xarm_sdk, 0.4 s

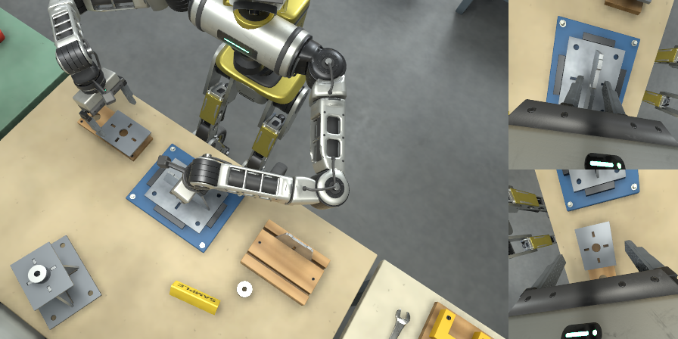R 391 -193 1000, 1 30 -95, 100 -2 0, 110. L 439 55 955, -1 -36 -93, -100 3 0, 36. Base. Camera 692 328 1981, -36 -13 -93, -53 84 9
right.set_servo_cartesian([391.2, -192.6, 1000.2, -179.9, -17.4, 88.7])
right.set_gripper_position(850)
left.set_servo_cartesian([438.5, 55.4, 954.6, 180.0, -20.8, -91.6])
left.set_gripper_position(278)
base.move(0.0, 0.0, 0.0)

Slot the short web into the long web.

right.set_servo_cartesian([391.2, -192.8, 1000.5, -179.9, -17.4, 88.7])
left.set_servo_cartesian([437.4, 67.9, 1015.8, 180.0, -20.8, -91.7])
base.move(-0.2, 0.0, 0.0)
